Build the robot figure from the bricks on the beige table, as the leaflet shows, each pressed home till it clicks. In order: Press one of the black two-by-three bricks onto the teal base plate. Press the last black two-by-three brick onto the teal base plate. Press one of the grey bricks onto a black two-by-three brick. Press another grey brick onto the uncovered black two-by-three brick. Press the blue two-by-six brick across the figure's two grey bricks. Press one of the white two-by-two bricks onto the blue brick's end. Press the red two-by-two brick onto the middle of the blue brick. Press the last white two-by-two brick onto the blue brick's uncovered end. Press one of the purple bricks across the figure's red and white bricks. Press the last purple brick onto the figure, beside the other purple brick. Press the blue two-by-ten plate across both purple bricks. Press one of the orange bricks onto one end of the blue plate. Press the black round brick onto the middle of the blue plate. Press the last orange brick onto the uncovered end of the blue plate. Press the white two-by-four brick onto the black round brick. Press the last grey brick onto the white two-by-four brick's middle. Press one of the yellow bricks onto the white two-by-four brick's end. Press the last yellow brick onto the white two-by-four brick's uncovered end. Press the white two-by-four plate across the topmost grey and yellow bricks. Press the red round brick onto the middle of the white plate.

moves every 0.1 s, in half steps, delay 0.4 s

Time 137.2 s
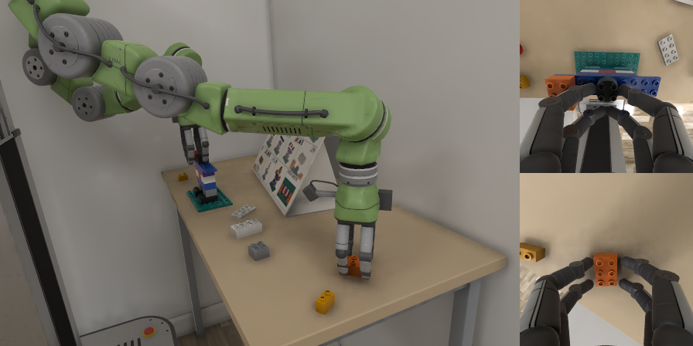C517 R538585382500600501534500594036t518476646i518527646m482526646r482473646e464506398 L452559478500600499540499408030t518524646i518478646m482493646r482508646e380518498

R498494501t500513495i500482494m500481493r500518494 L473468515500482500500t500498500r500507500
R496488501t500527487i500464483m500464481r500535483 L455484524500476500500t500496500i500501500m500497500r500503500
R495472503498498499500t500535480i500453472m500453469r500546471 L443498531500470500500t500496500
R491456508498494499500m500454470r500545472 L433510536502466501500
R485450516500490500500r500544473 L430518538501464502500
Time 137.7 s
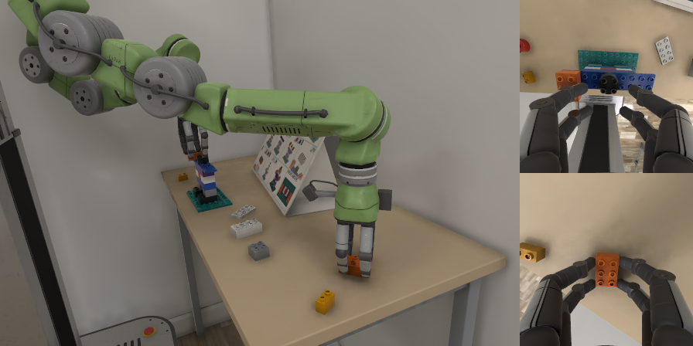C517 R538585382500600501534500594030t518479647i518524646m482522647r482476647e464506398 L451552478500600499543499410057t518538646i518466647m482470647r482530647e380513498

R474450525500490500500 L431522536499464502500
R463454539500488500500t500533482 L433528534499464502500
R453458551499486502500 L435534535501464502500
R442462562501484502500 L443540531502464501500
R435466572501482502500 L450546527502466501500
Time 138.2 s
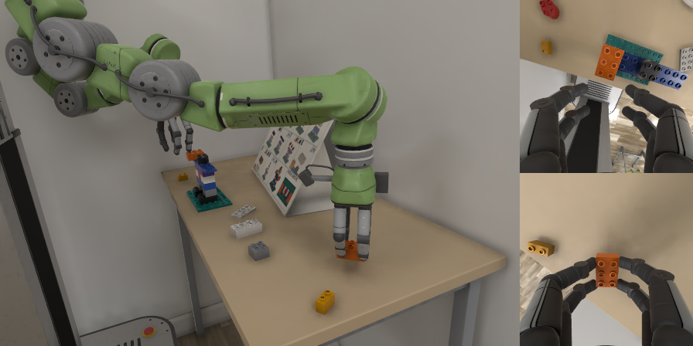C517 R536577384500600500530500595025t518482645i518522646m482520646r482479645e460507400 L436552486501600500567499426051t518534647i518466647m482467647r482532646e364515503

R429472577499480502500 L463550518500470500500
R426476578499480502500 L476550512500476500500
R426480580501480502500 L488540507499484502500
R426480580501480502500 L495526503
R426480578501480502500 L498514499
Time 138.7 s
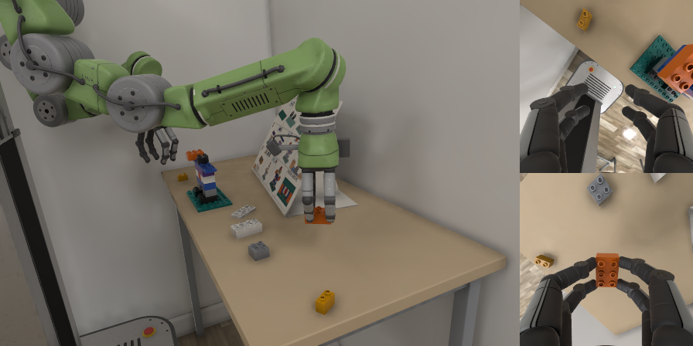C517 R523566398501600500517500599025t518482646i518522646m482520646r482479645e446513407 L420562495500600500588499453051t518533647i518467647m482467647r482532646e346522505

R426480578501480502500
R426480580501480502500 L498498501501500498500
R426480580499480502500
R426480578499480502500
R426480578501480502500
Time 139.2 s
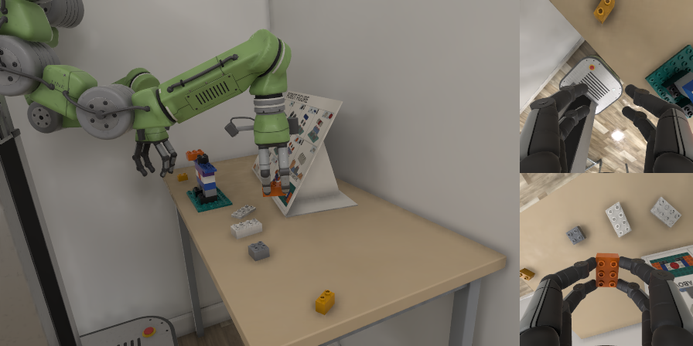C517 R503559420501600500498500600025t518482646i518522646m482520646r482479645e428516414 L417571496500600499593500464051t518533647i518467647m482467647r482532646e342525505

R426480578501480502500
R426480578501480502500
R426484578501480502500
R430490575501482502500
R442502562501484502500
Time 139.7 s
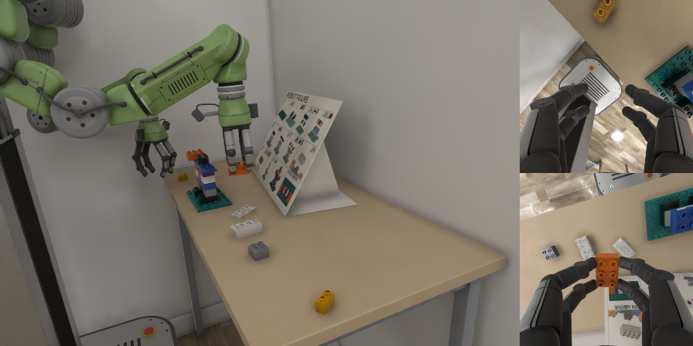C517 R486554439502600499481501598025t518482646i518522646m482520646r482479645e414515416 L417571497500600499593500464051t518533647i518467647m482467647r482532646e342525505

R457514546501486502500
R475524526
R490524512
R497518503 L499500498
R498510499
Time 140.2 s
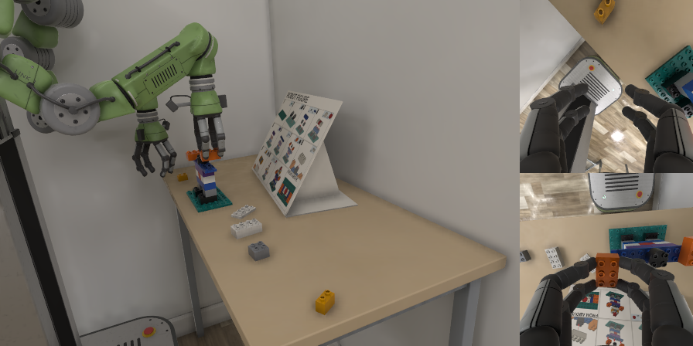C517 R465550461501600500463501593025t518482646i518522646m482520646r482479645e408514416 L417571497500600499593500464051t518533647i518467647m482467647r482532646e342525505

R498504499
hold
hold
hold
hold
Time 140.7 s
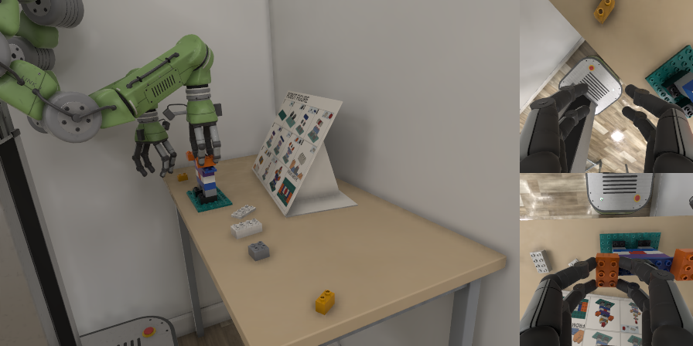C517 R462556465500600500460500592025t518482646i518522646m482520646r482479645e407518416 L417571496500600499593500464051t518533647i518467647m482467647r482532646e342525505

R499502498 L500500500
R499502496 L501500498
hold
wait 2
R501500498500492500500
R501500498501488502500
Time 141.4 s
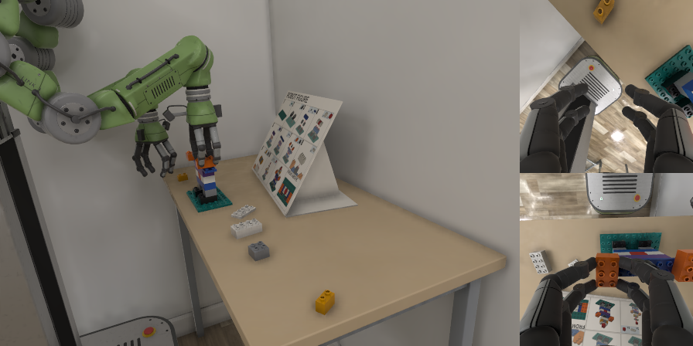C517 R462556464500600500460500592025t518482646i518522646m482520646r482479645e407518416 L417571496500600499593500464051t518533647i518467647m482467647r482532646e342525505

R499502498501492502500e500492500
R498502499
R498504499
R498506499
R500508500
R500510500
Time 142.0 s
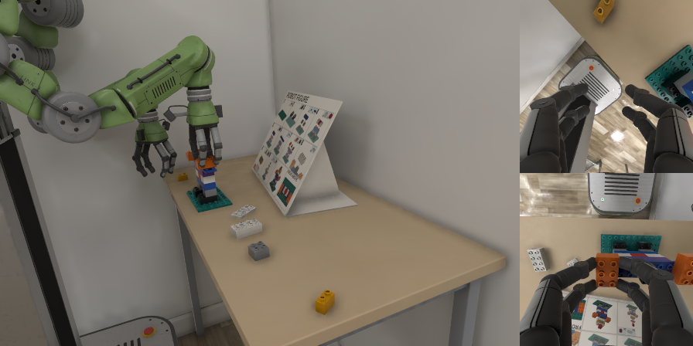C517 R462557464499600501455499589025t518482646i518522646m482520646r482479645e407517415 L417571496500600499593500464051t518533647i518467647m482467647r482532646e342525505

R498514499 L500500500
R498518499
hold
hold
R499506498t500525488i500464482m500463481r500535483 Le504514499
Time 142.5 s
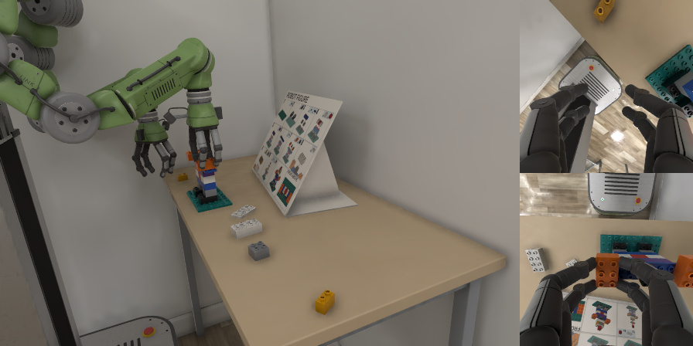C517 R462558464499600501455499589025t518482645i518522645m482520646r482479645e407518415 L417571496500600499593499464051t518533647i518467647m482467647r482532646e342525505

R499500498t500509497i500486496m500486496r500513496
Rt500499500i500500501m500500501r500500501
R498500499t500499500i500501500m500501500r500499500
Rt500499500i500501500m500501500r500499500e500490500 Le500502500
R498498499t500499499i500501499m500501499r500499499
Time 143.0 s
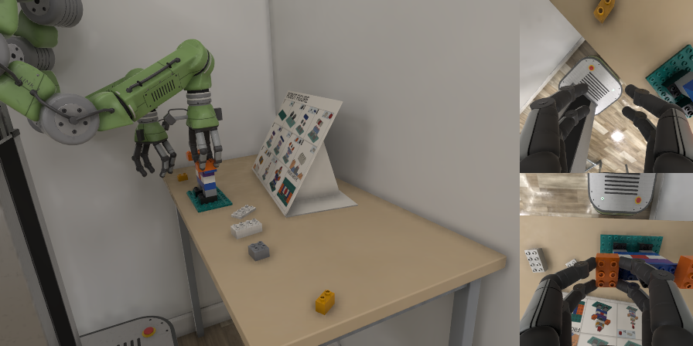C517 R462558464499600501455499589025t518482646i518522645m482520646r482479645e407518415 L417572496500600499593499464051t518533647i518467647m482467647r482532646e342526505

R501492498t500494500i500505500m500506500r500495500
R500484500t500488500i500511500m500511500r500489500
R501470498t500490501i500509501r500491501
R503462490i500504500m500506500
R514472473m500502500
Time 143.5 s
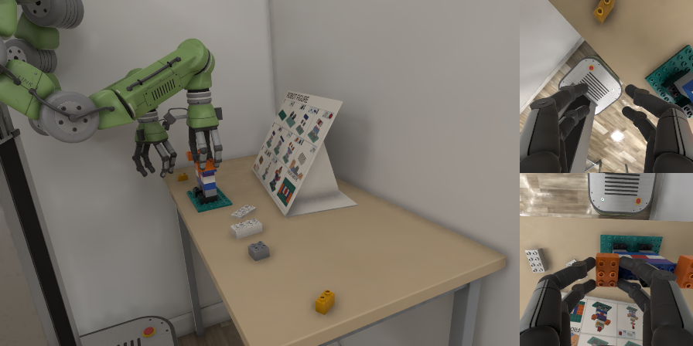C517 R462558464499600501455499589030t518479646i518525646m482523647r482477646e407517415 L417571496500600499593499464051t518533647i518467647m482467647r482532646e342527505

R528488456i500499500
R539510439498498499500
R545524428
R548534423
R551538421499498498500
